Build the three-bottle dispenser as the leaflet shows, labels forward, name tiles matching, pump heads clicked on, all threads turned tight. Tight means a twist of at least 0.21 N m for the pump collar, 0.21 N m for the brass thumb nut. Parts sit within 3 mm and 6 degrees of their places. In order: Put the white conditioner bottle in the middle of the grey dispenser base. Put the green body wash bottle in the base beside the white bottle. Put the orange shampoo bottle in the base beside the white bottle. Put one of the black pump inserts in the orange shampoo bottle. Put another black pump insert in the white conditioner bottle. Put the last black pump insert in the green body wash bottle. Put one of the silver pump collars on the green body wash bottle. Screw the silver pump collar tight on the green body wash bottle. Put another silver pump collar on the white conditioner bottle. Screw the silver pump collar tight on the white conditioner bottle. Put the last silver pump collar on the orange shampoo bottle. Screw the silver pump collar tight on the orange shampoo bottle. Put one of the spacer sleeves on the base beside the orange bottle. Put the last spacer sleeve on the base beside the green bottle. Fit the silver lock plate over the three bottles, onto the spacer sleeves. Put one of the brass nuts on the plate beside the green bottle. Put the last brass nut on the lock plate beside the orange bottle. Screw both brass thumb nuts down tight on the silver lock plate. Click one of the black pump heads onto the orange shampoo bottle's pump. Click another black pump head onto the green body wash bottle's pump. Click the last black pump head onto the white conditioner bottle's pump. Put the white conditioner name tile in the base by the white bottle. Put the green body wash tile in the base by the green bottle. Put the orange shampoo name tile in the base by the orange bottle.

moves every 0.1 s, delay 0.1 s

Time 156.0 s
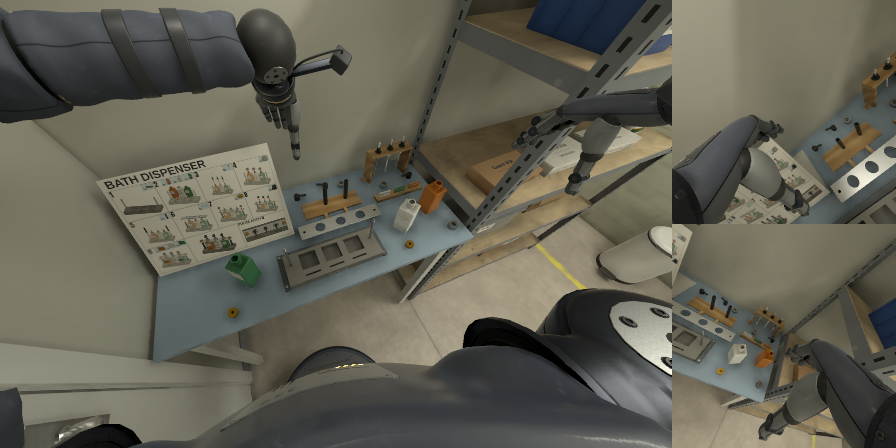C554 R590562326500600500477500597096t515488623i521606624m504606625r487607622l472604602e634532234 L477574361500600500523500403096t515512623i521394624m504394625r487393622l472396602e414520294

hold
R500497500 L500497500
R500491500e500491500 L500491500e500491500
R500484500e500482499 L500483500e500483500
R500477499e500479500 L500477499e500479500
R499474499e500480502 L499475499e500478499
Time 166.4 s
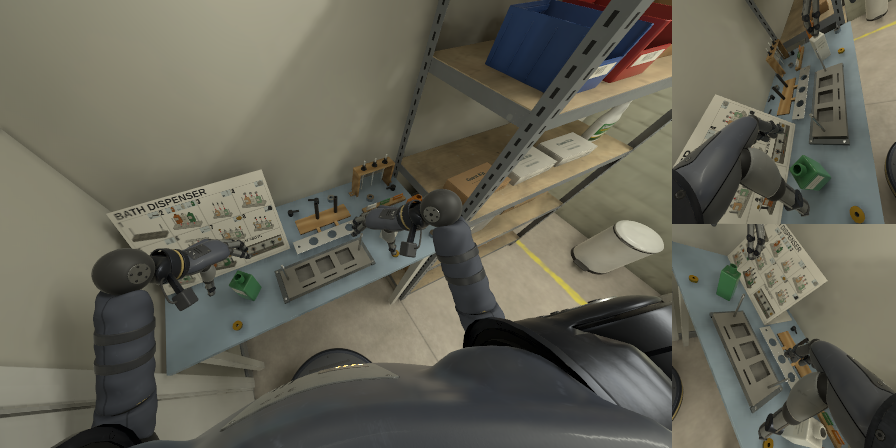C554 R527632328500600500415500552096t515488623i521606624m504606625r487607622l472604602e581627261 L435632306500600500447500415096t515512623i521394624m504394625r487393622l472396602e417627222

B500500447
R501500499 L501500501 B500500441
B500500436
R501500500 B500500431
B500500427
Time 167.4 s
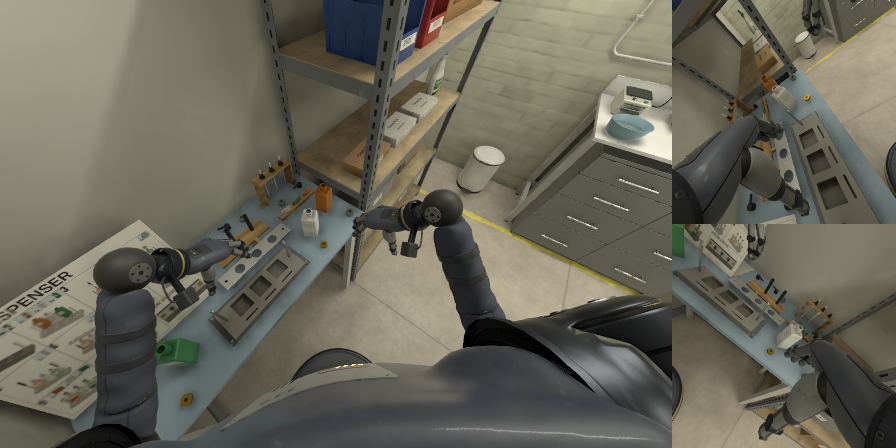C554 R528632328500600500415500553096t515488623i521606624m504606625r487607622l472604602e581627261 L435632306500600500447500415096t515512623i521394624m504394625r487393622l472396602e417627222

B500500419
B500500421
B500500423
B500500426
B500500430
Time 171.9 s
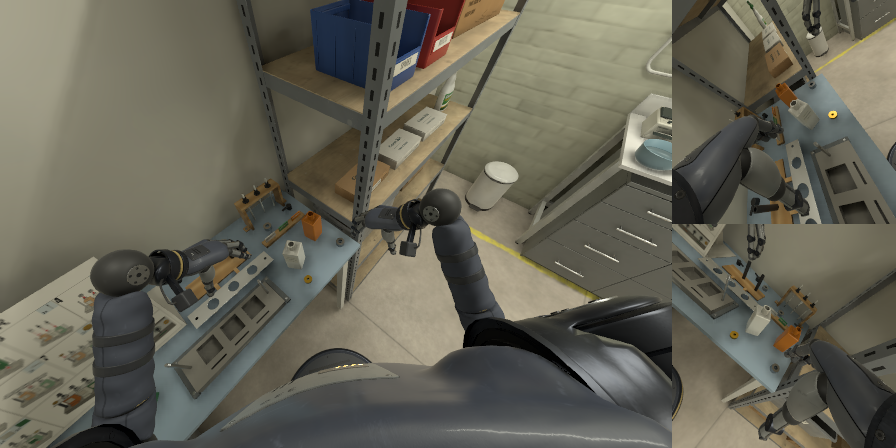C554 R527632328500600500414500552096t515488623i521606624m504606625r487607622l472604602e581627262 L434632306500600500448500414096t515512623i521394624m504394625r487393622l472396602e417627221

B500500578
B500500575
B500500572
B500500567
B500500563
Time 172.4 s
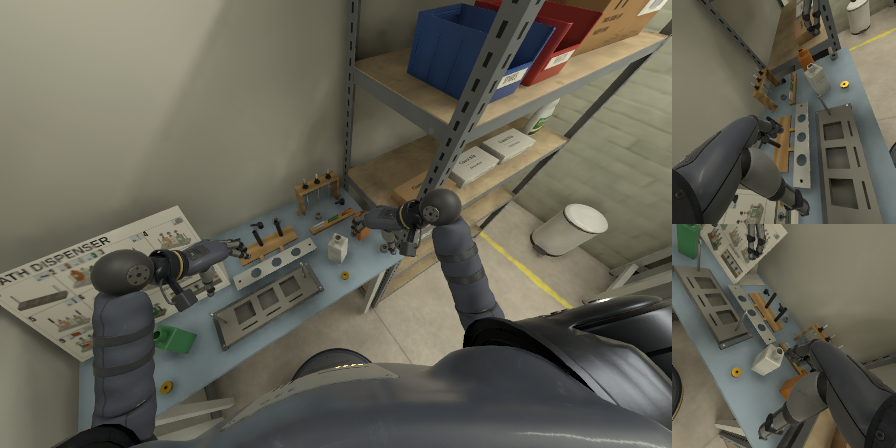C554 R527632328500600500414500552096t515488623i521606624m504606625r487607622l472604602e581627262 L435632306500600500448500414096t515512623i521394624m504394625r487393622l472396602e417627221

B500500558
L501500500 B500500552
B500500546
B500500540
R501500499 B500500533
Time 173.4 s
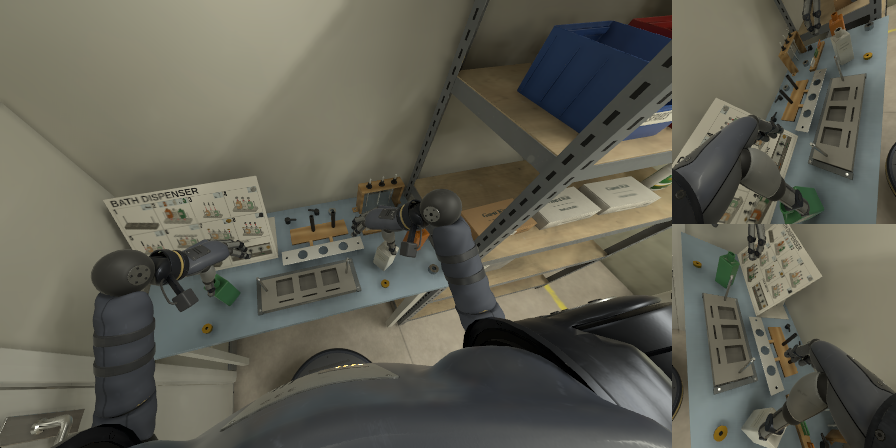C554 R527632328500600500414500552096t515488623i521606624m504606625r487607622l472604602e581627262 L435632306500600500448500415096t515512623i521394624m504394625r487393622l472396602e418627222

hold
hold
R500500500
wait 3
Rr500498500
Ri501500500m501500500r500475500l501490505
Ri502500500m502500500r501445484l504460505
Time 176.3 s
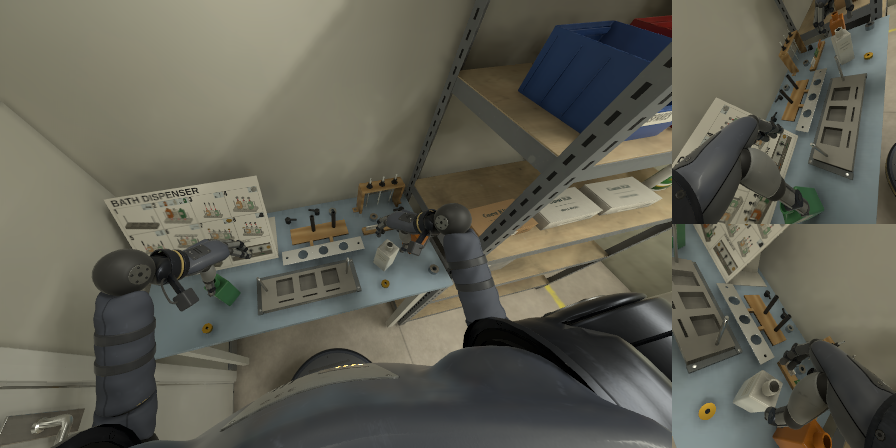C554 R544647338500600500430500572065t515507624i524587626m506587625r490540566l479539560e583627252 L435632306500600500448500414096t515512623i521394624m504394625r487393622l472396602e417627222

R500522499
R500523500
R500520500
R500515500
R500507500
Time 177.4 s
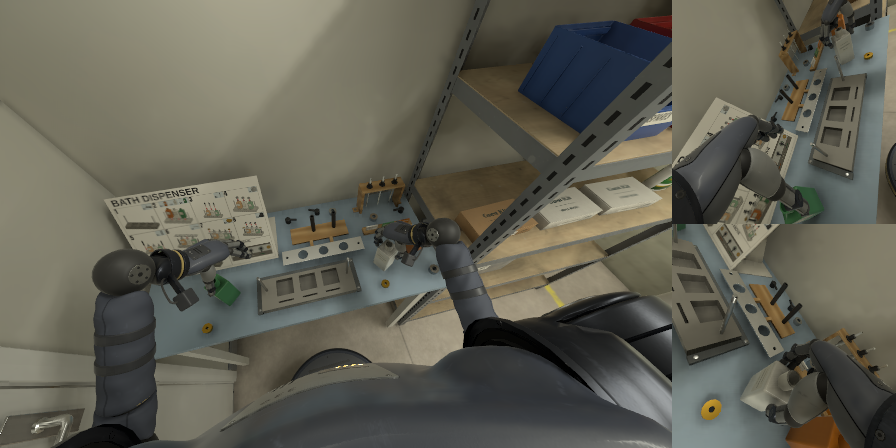C554 R544660338500600500430500572053t515513624i524582626m507581625r490540566l479539560e582628248 L435632306500600500448500414096t515512623i521394624m504394625r487393622l472396602e417627222

Rt501516498i499494499m499493498r500500498l500500499
Rt503533491i498486497m499486495r500500497l500500497
Rt504544485i498479496m499479493l501500497
Rr500500497
Rt503543484i499475495m500476492r500500497l501501498
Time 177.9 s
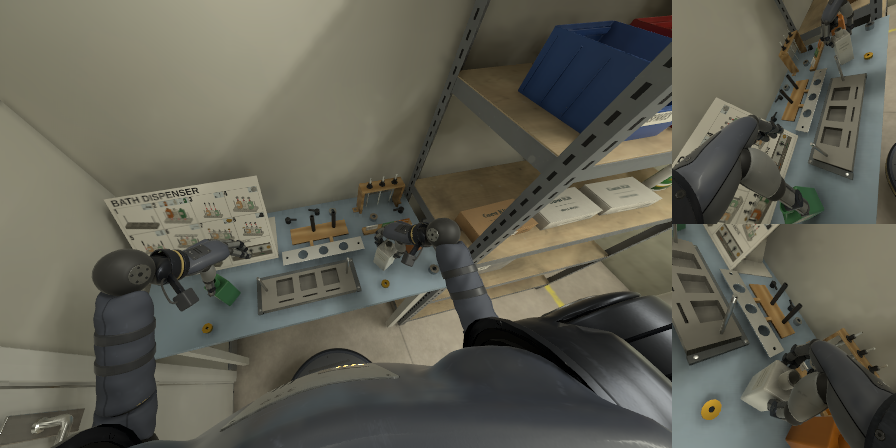C554 R544660338500600500430500572045t516518624i523579625m506578625r490540563l479539557e582628248 L435632306500600500448500414096t515512623i521394624m504394625r487393622l472396602e417627222

Rl501500498
Ri498476495r500500497l500500498
Rt503541485i498478495m499477493r500500497l500500498
Rt503538487i498480496m499479494l500500498
R500492500500499500500t503533490i498483497m499482495r500501497l500501498
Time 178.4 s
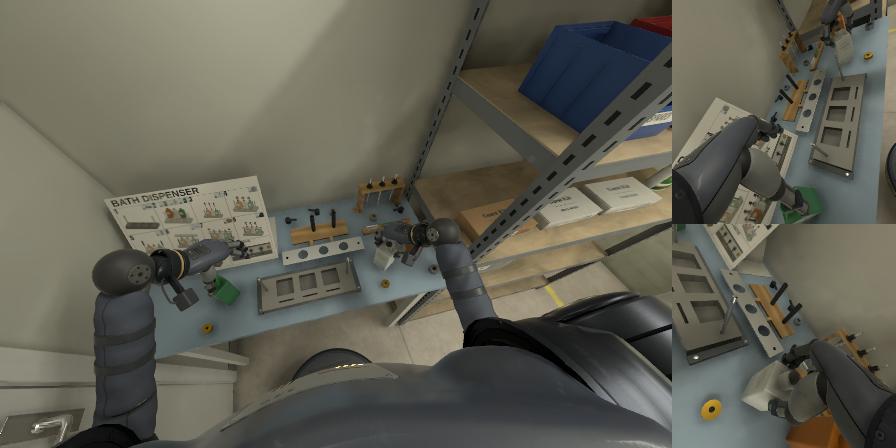C554 R544660338500600500430500572045t515518624i524578625m507578625r491540559l479540554e582628248 L435632306500600500448500414096t515512623i521394624m504394625r487393622l472396602e417627222

R500478500500497500500t503531491i498484497l500501498
R500464500501493500500t503530492m499483496r499501498e508497515
R500456500500490500500i499485498m500484496r499501499l500501499
R498452500500488500500t502530492l500501499
R497450499500487500500r500502499
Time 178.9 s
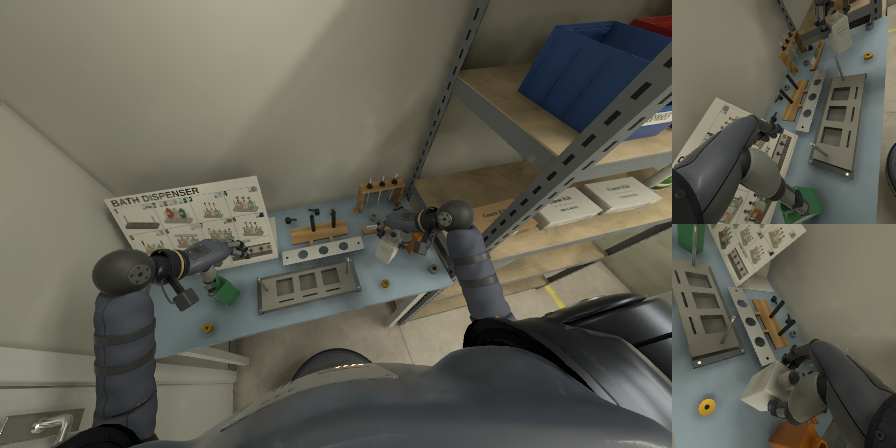C554 R544643338500600500422500563046t515517624i524578625m507578626r490541557l478541551e586626254 L435632306500600500448500414096t515512623i521394624m504394625r487393622l472396602e417627222

R488452496499487500500t502531491i498484497m499483495
R475459492499487500500e495494536
R464470489499487500500t503532491i498483497m499482495e495494532
R455483486499487500500t503534490i499482497e497494527
R451494484500487500500t503535489m499481494
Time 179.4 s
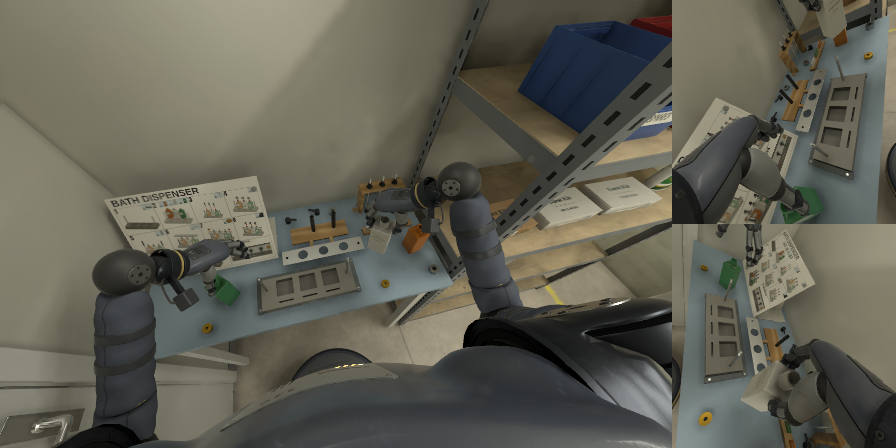C554 R531622334501600500409500542046t515517624i523578625m506578626r490543556l478542551e588622273 L435632306500600500448500414096t515512623i521394624m504394625r487393622l472396602e417627222

R450499484500487501500
R450499484499487501500
R450500485500487501500
R450500485500487501500e465503514
R450501484500487501500t503534490e463503512
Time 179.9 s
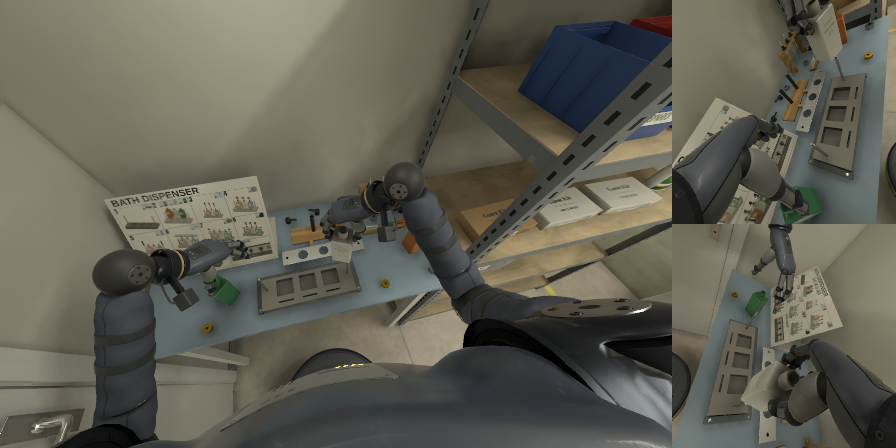C554 R503621325500600500402500518046t515517624i524578626m506578625r490543556l478542551e576622284 L435632306500600500448500414096t515512623i521394624m504394625r487393622l472396602e417627222

R452507484500487501500e467502508
R456517486500487500500e480499508
R465529489500487500500e494497506
R478540493500487501500t503533491i498483497m500482495
R490545497500488501500
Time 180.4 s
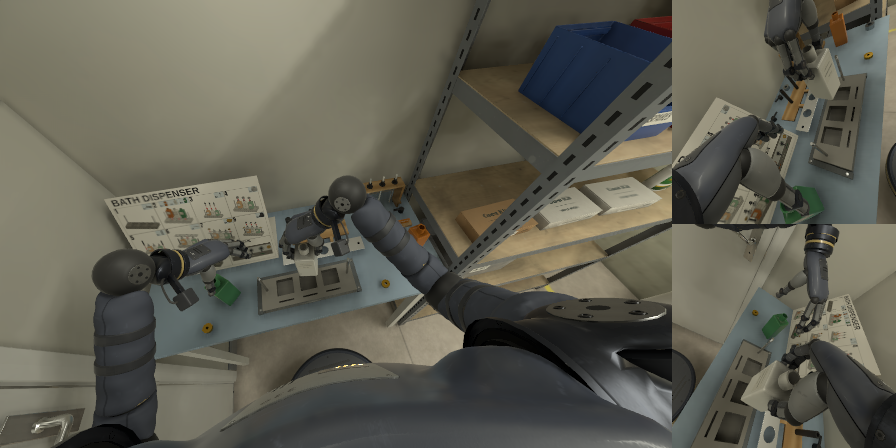C554 R480631318501600500400501492046t515517624i524578626m506578625r490543556l478542551e563622290 L435632306500600500448500414096t515512623i521394624m504394625r487393622l472396602e418627222

R498543499500490501500
R501536500500492501500
R501529500500495501500
R500519500
R500508500
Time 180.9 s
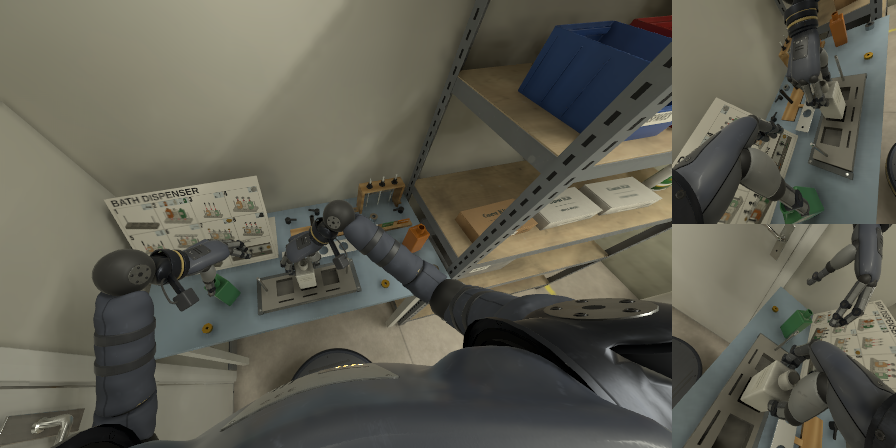C554 R479651317500600500403500477046t515517624i524578626m507578625r490543556l478542551e565624286 L435632306500600500448500414096t515512623i521394624m504394625r487393622l472396602e417627222

R501502500
hold
hold
R500500500500499500500
R499500501499498499500
R499501501498499499500
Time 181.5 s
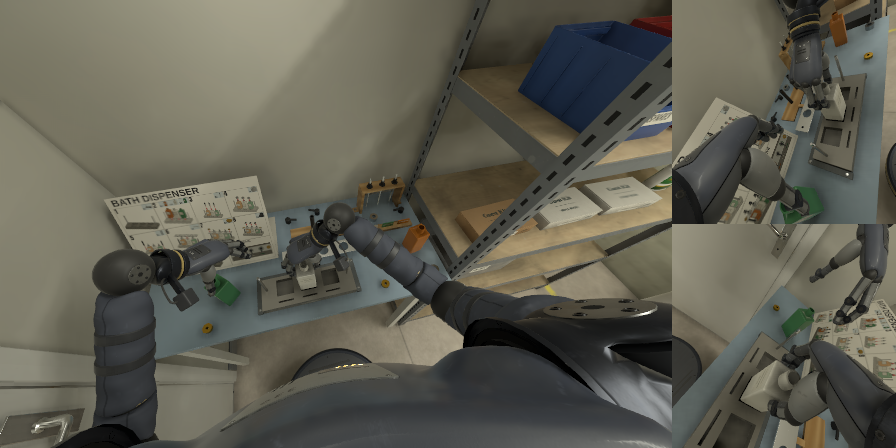C554 R479652317500600500403500477046t515517624i524578626m507578625r490543556l478542551e565624285 L435632306500600500448500414096t515512623i521394624m504394625r487393622l472396602e417627222

R500503500
R500505500
R500505500
R500505500
R500505500
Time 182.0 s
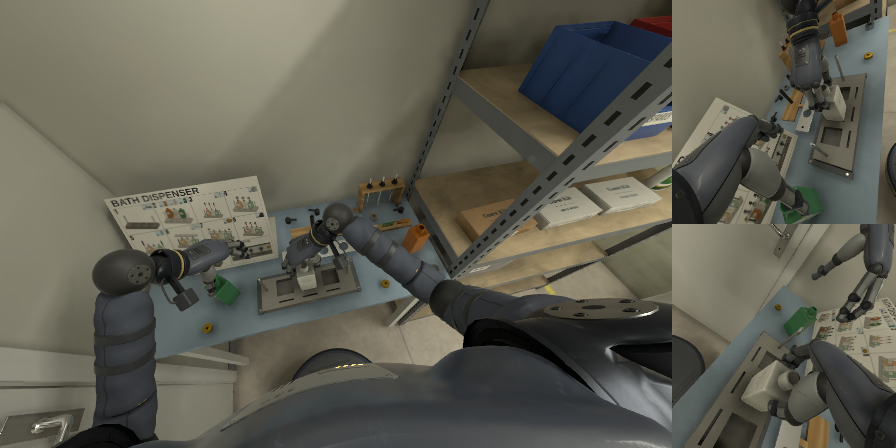C554 R478654318501600498403500476046t515517624i524578626m507578625r490543556l478542551e565624285 L435632306500600500448500414096t515512623i521394624m504394625r487393622l472396602e417627222

R500505500
R500505500
R500505500
R500505499
R500504499
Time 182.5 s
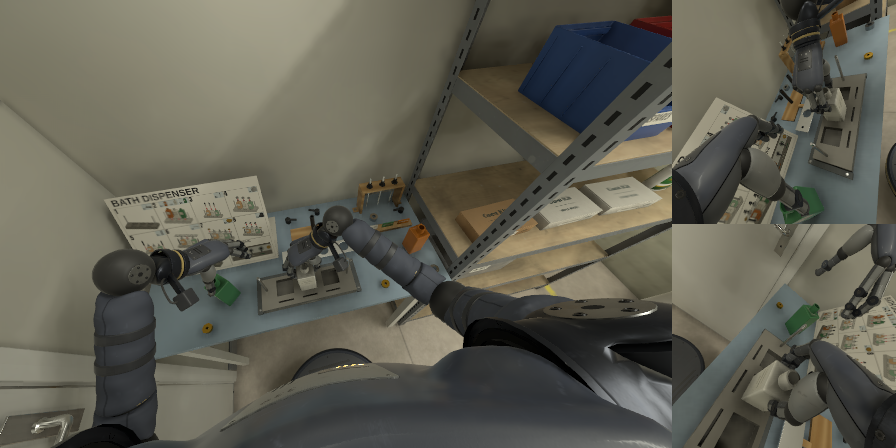C554 R478657318501600498403500476046t515517624i524578626m507578625r490543556l478542551e565624285 L435632306500600500448500414096t515512623i521394624m504394625r487393622l472396602e417627222

R500502500
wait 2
Rt501517497i499492499m500491498
Rt499500500i500499500m500499500
Rt500499500i500502500m500501500
Rt500498500i500503500m500503500
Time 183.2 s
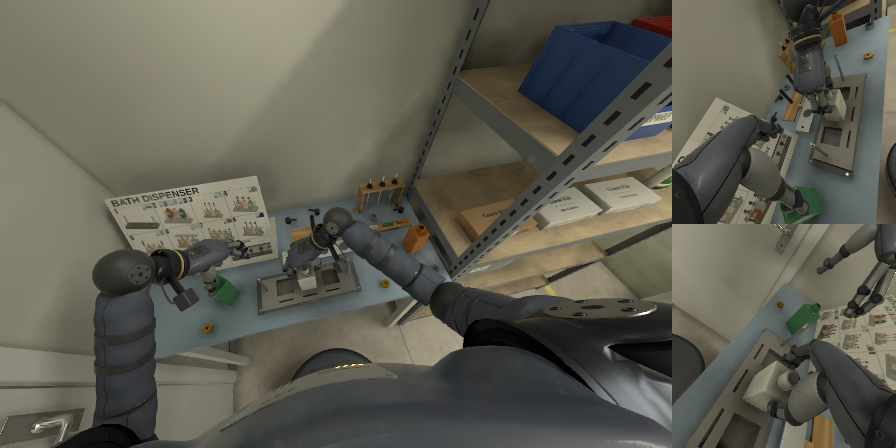C554 R478658318501600498403500476048t515515625i524579626m507578626r490543556l478542551e565624284 L435632306500600500448500414096t515512623i521394624m504394625r487393622l472396602e417627222

Rt500497500i500504500m500504500
Rt500491500i500507500m500508500r500499502l500499501
Rt500493500i500505500m500506500r500497503l501497503
Rt500496500i500502500m500502500r500498506l501498505
Rr500499504l500499503
Rt500501500r500500503l500500502
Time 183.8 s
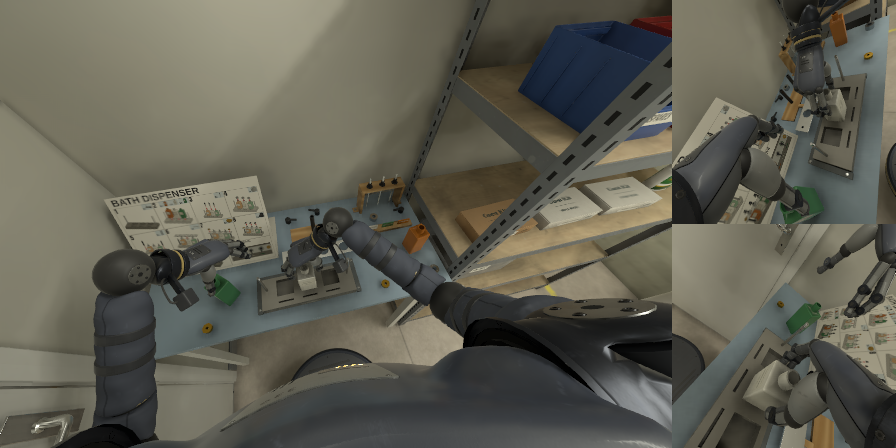C554 R478658318501600498403500476064t515507625i524586626m507586626r490540559l479539554e565624284 L435632306500600500448500414096t515512623i521394624m504394625r487393622l472396602e417627222

R500491500r500500502l500500502
R500476500r500500502
R504467501500504500500t500501500r500500502
R510467504500513500500r500500502l500500502e505500498
R519475507500521500500r500500502e512504489
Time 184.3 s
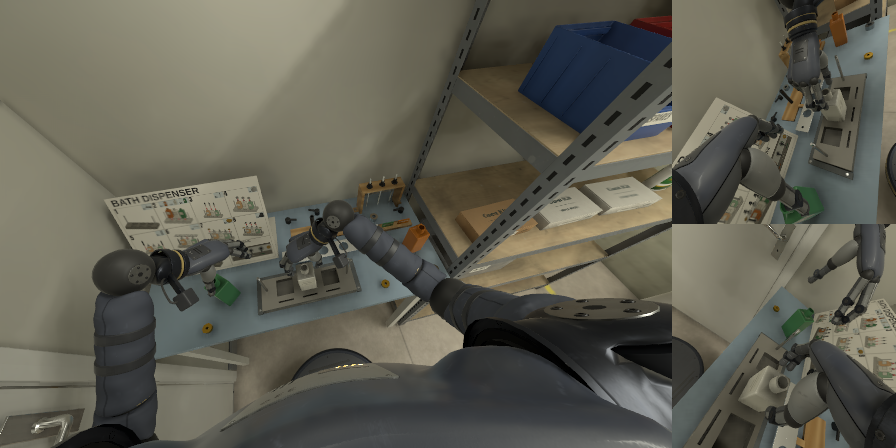C554 R479649318501600498402500479062t515508625i524585626m507585626r490540563l478539557e565623286 L435632306500600500448500414096t515512623i521394624m504394625r487393622l472396602e418627222

R527485510500526500500r500500502e519505483
R532492512500529500500l501500501e522505478
R534496513500530500500e521504476
R533499513500529499500e517504475
R533500513501529499500
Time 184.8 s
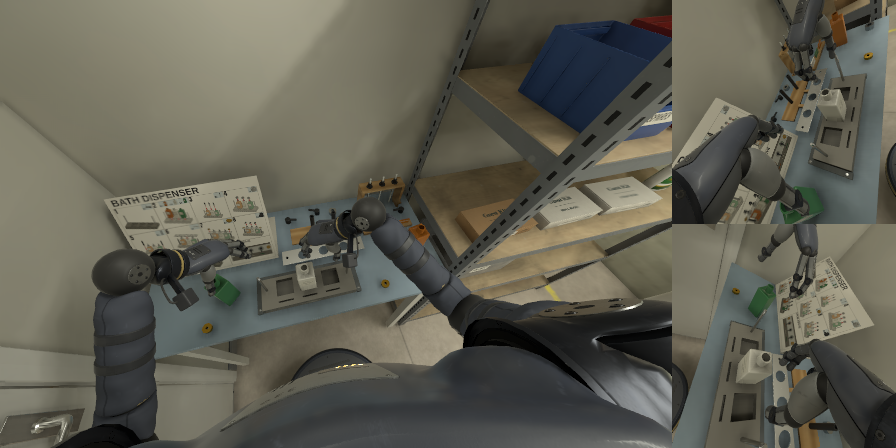C554 R493641323499600498404500528061t515509625i524585626m507585626r490540566l479539559e575625277 L435632306500600500448500415096t515512623i521394624m504394625r487393622l472396602e417627222

R533499513501529499500
R533499512500529499500
R533499513500529500500
R533500513501529500500
R533500513500529499500
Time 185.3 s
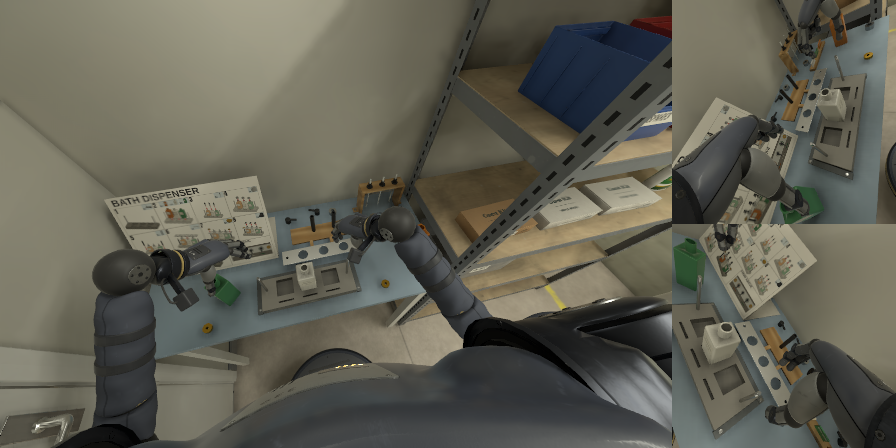C554 R512640331499600499434500575061t515509625i524585626m507585626r490540566l479539559e580627264 L435632306500600500448500414096t515512623i521394624m504394625r487393622l472396602e417627222

R533499513500528499500
R533499513500529499500
R533500513500529499500
R532500513500529499500
R532500513500529499500
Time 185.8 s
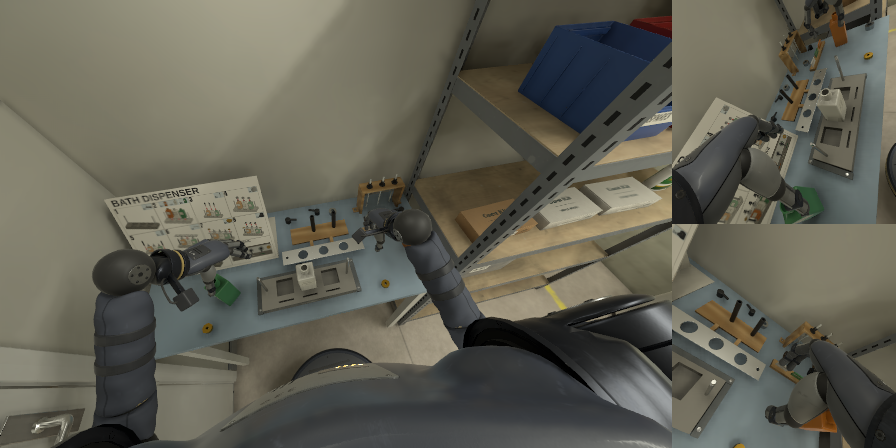C554 R531640338499600500483500599061t515509625i524585626m507585626r490540566l479539559e577629256 L435632306500600500448500414096t515512623i521394624m504394625r487393622l472396602e417627222

R532499513500529499500
R532499513500529499500e491502509
R533500513500529499500e499499514
R534500514500529499500e495499516
R533499514499529500500e489500516
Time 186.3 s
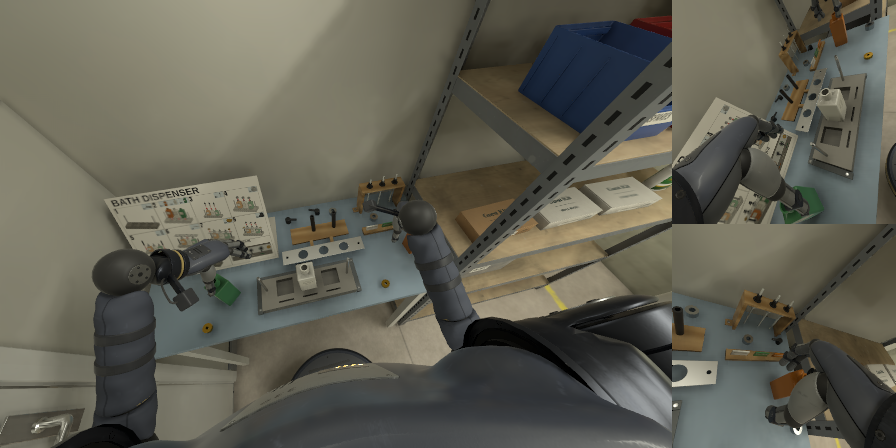C554 R549639345500600501538500592061t515509625i524585626m507585626r490540566l479539559e572630259 L435632306500600500448500414096t515512623i521394624m504394625r487393622l472396602e418627222

R532500513499529500500
R532503512500529499500
R531506512500529499500
R525511511500525499500
R516517507500519499500
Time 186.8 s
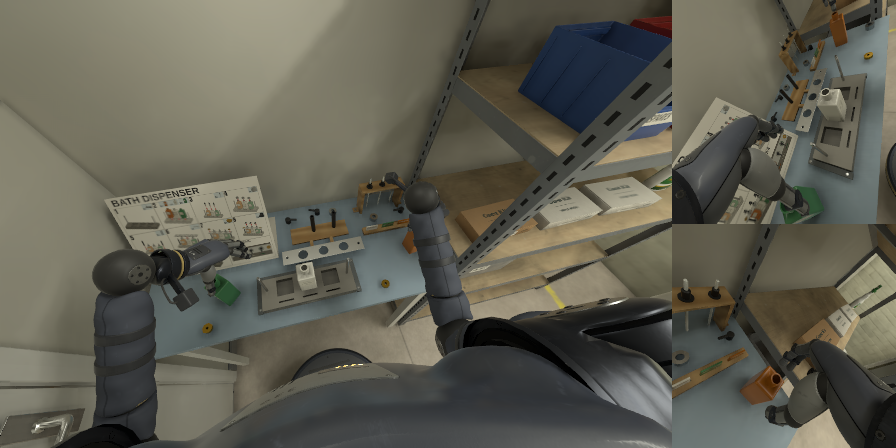C554 R568641352500600500582500557061t515509625i524585626m507585626r490540566l479539559e565630268 L435632306500600500448500414096t515512623i521394624m504394625r487393622l472396602e418627222

R508516503500511500500
R503508501500504500500
hold
hold
hold
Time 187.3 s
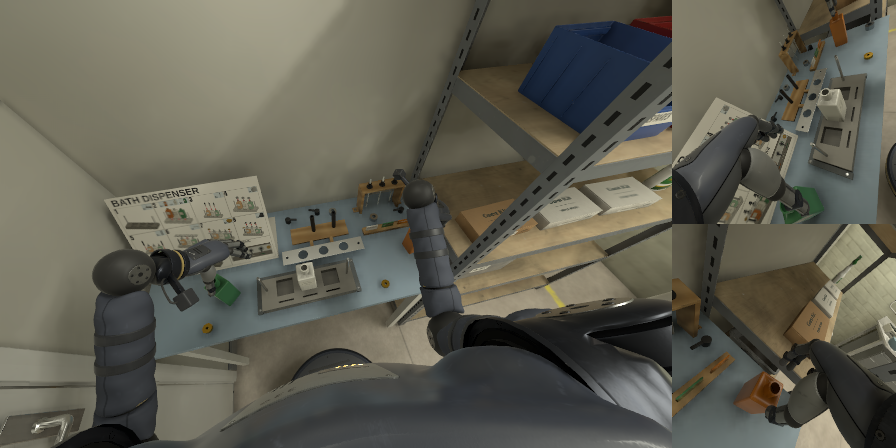C554 R572646354500600500591500541061t515509625i524585626m507585626r490540566l479539559e562629270 L435632306500600500448500414096t515512623i521394624m504394625r487393622l472396602e417627222

hold
Li501500500r500508501l500501501
Li502500500m501500500r500538496l502520507
Lm502500500r502563471l505552499
Li502500500r502555450l507563472
Lr502528451l505543452
Lr501506472
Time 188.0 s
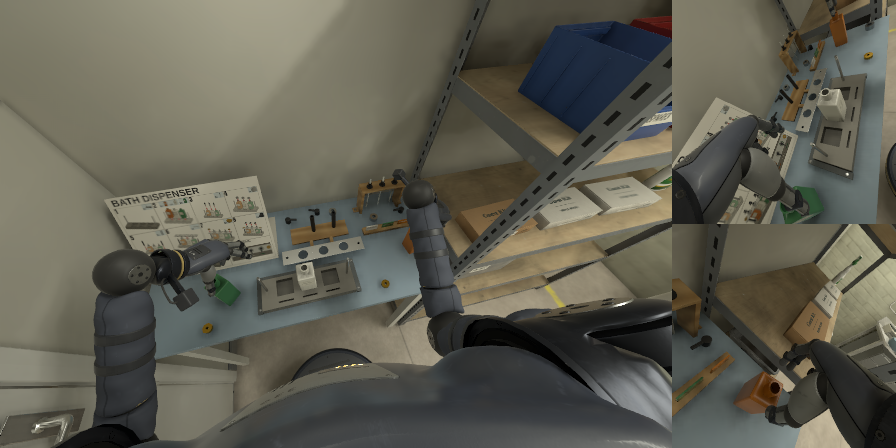C554 R572646354500600500591500541061t515509625i524585626m507585626r490540566l479539559e562629270 L435632306500600500448500414096t515512623i523395624m506394625r489455596l476446602e417627222

Ll500500481
Lr500499497
L493502500t500492501i500511501m500508500r500499498l501500498
L482506502500499500500t500488501i500515501m500512500
L471510503t500488501i500514500m500512500
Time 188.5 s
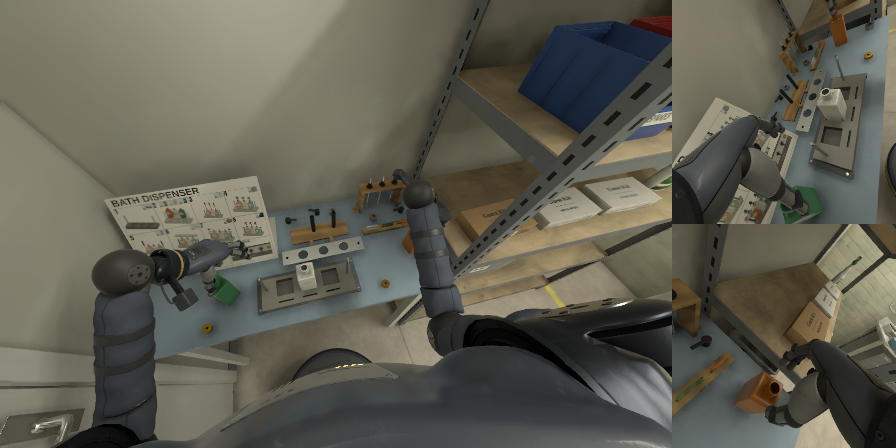C554 R572646354500600500591500541061t515509625i524585626m507585626r490540566l479539559e562629270 L434632306500600500448500414096t515511623i524397625m506395625r490460567l478461561e417627221

L465512503500499500500t500488500i500504500m500512500
L466515502500498500500t500494500i500504500m500505500
L471519502t500495500m500505500e497499493
L481521501500499500500t500496500i500504500m500501500l500500499
L492521501t500488500i500507500m500506499r500500497l500500498
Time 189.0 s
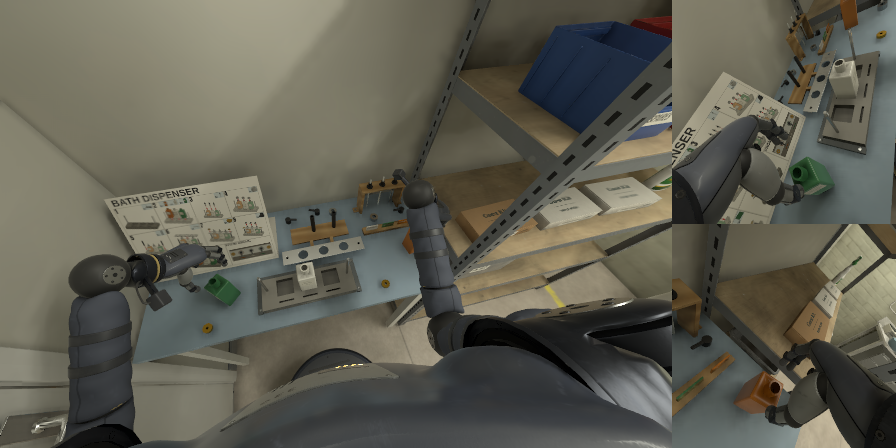C554 R572646354500600500591500541061t515509625i524585626m507585626r490540566l479539559e562630270 L417640308500600500450500413069t515495624i524412625m506410625r490460566l479461560e412625218

R500500500 L498516500t500499500i499500500m500501500r500501500l500500499
Lt500502500i500498500
L500501500t500506500r500500501l500500501
hold
hold
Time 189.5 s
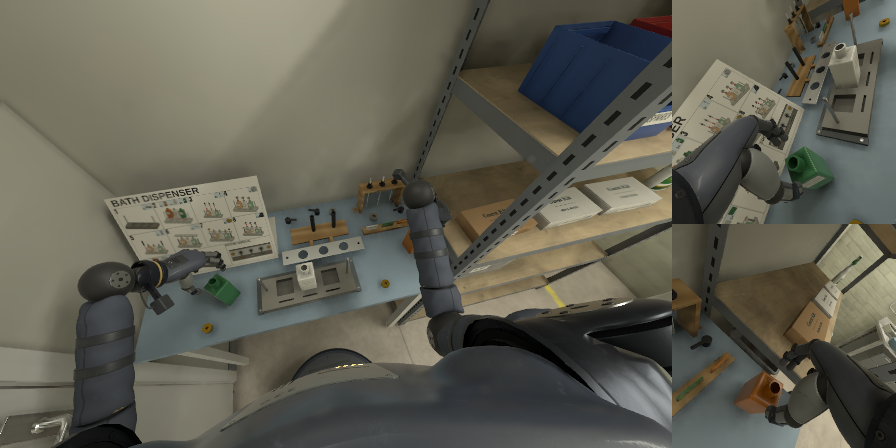C554 R572646354500600500591500541061t515509625i524585626m507585626r490540566l479539559e562629270 L414646308500600500451500413065t515493624i524413625m506413625r490460566l478461559e413625216

L500508500500499500500
L500518501
L501523500
L500523500
L500520499
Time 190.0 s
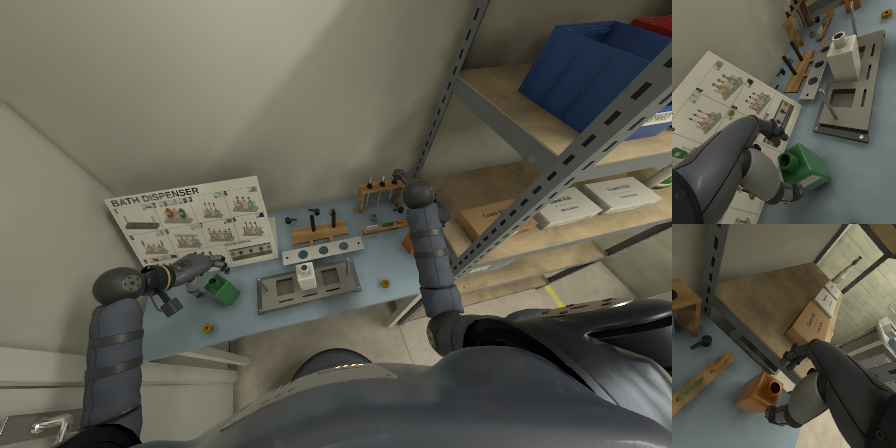C554 R572646354500600500591500541061t515509625i524585626m507585626r490540566l479539559e562629270 L415654308500600500451500413066t515494624i524413625m506413625r490460566l478461560e415626214

L500515500
L500508500
hold
hold
Lt500495500i500504500m500504500
Lt500488500i500512500m500512500
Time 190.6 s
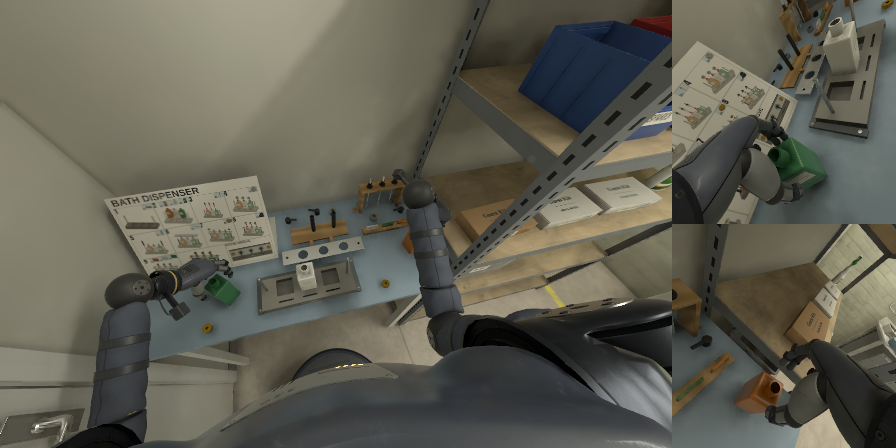C554 R572646354500600500591500541061t515509625i524585626m507585626r490540566l479539559e562629270 L414660308500600500452500413066t515494624i524413625m506413625r490460566l478461560e416626213

Lt500488500
Lt500489500i500511500m501511500
Lt501489499i499504500m500504499r500500499l501500499
Lt502471493i499511498m500511496r500500497l501499498
Lt504456485i498519495m499518493l501500497
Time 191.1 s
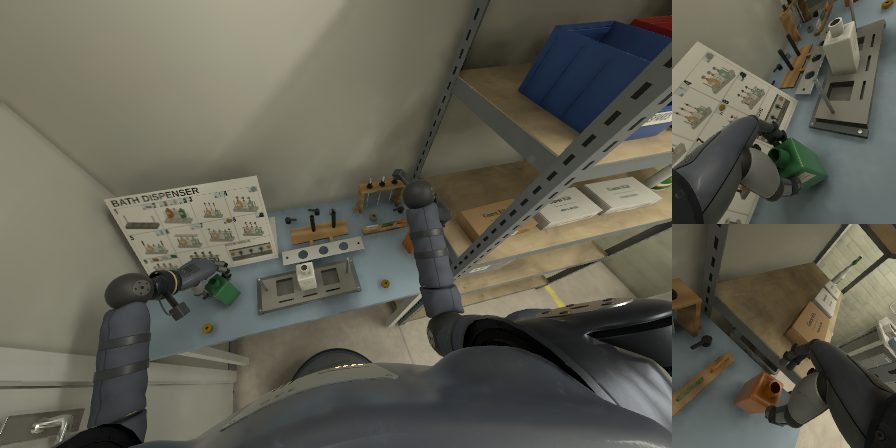C554 R572646354500600500591500541061t515509625i524585626m507585626r490540566l479539559e562629270 L414659308500600500452500413048t515485625i524423626m506422626r490460565l479461559e416626213

Lt504457485i498521495m499520493r500500497l501500497
Lt504456484i498525494m499524492r500500497l501500498
Ll501500498
Lt504457484r500500497l500500498
Lt503460486i498522495m500521493l500500498
Lt503464488i498520495m500519494r500499497l500500498
L500497500t502468491i498517497m500517496l500499498
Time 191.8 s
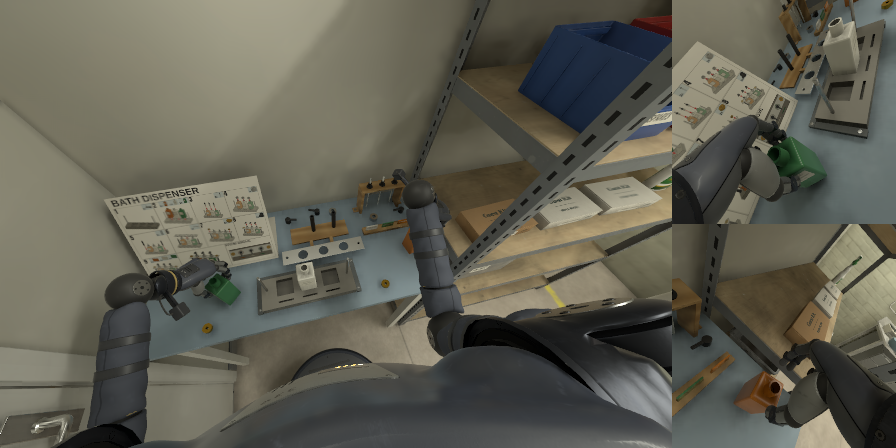C554 R572646354500600500591500541061t515509625i524585626m507585626r490540566l479539559e562629270 L414660308500600500452500413046t515483625i524422625m506422625r490460559l479461554e416626213

L500484500500498500500t502470492m500516496r500499498e501501503
L500468500500496500500t502470492i499516497r500499498l500499499e498500506
L500456500500495500500t502471492l500499499e494499509
L500449500500493500500t502471493i499515497m499515496r500499499
L502446501500492500500t502470492i498516497m499516495r499499499l500499499
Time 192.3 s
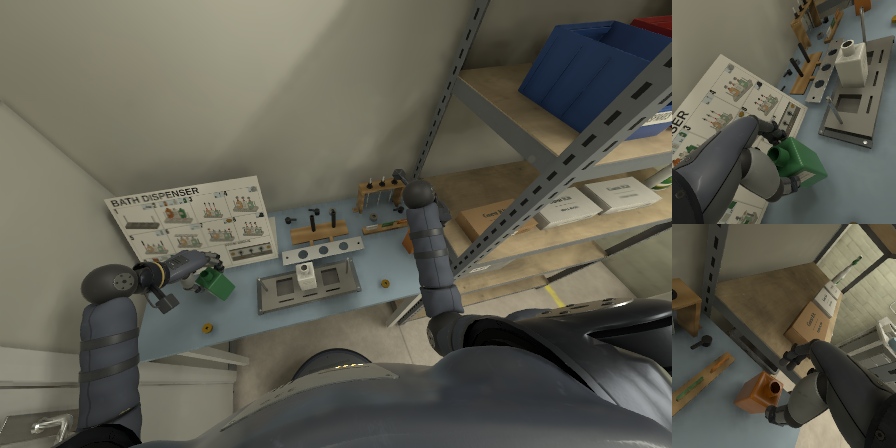C554 R572646354500600500591500541061t515509625i524585626m507585626r490540566l479539559e562629270 L414644308500600500457500410046t515483624i524422625m507422625r490459557l478459552e415626215

L506446501500492500500t502467491i498517497m499517495
L518452503499492500500t503465490i498518497m500518495r499498499e497499531
L532460506499492500500t503464489i499519496e497497532
L544474508500491500500m500519494e498497527
L551488508500491500500
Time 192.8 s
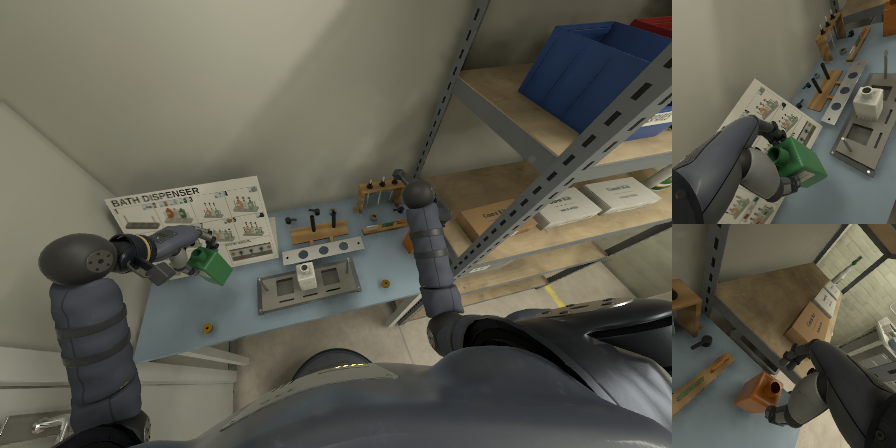C554 R572646354500600500591500541061t515509625i524585626m507585626r490540566l479539559e562630270 L425619310500600500472500404046t515483624i524423626m506422625r489457556l478458551e412625229

L555496509500492499500
L552498509500493499500
L532499505500496500500t503465490i498518496m499518495
L511500501
hold
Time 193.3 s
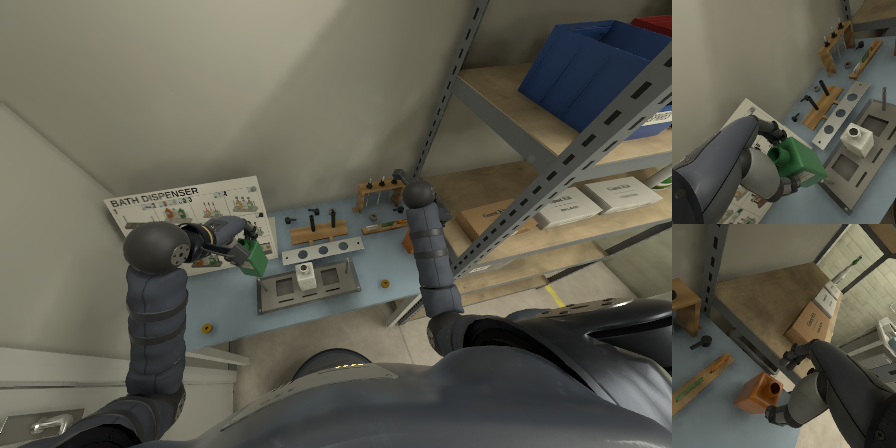C554 R572646354500600500591500541061t515509625i524585626m507585626r490540566l479539559e562629270 L448617313500600500484500401046t515483624i525423625m507423625r489457556l478458551e420627241

L498500499t503466491i498517497m499517495
Lt503467491
hold
L514500503500498500500
L536500506500494500500e509498518
